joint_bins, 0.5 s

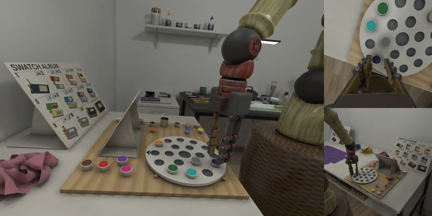R joints -44 -5 34 117 0 34 -4, 317 278 70, 1 0 -100, 75 -66 0, 34. Torso joints 134. Base. Camera 334 701 299, 35 -89 -28, -92 -38 8

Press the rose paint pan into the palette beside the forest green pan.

182 114 127 142 129 129 74 71 128 128 128 128
